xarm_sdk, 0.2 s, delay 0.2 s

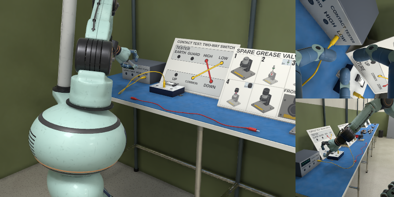R 385 625 127, 77 19 -61, 55 -69 47, 30, tips 0 -23 132, 20 11 133, -20 12 132. Base. Camera -330 -1081 513, 40 86 -30, 91 -42 0
arm.set_servo_cartesian([384.8, 624.8, 126.7, 142.2, -39.6, 64.6])
arm.set_gripper_position(180)
arm.move_thumb(0.0, -23.1, 132.4)
arm.move_index(20.2, 11.3, 132.8)
arm.move_middle(-19.7, 11.7, 132.4)
base.move(0.0, 0.0, 0.0)

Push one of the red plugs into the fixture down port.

arm.set_servo_cartesian([386.8, 622.5, 131.6, 140.3, -38.0, 67.3])
arm.set_gripper_position(182)
arm.move_thumb(0.0, -23.8, 132.6)
arm.move_index(20.4, 11.3, 132.8)
arm.move_middle(-20.0, 12.0, 132.5)
base.move(0.2, 0.1, 0.0)
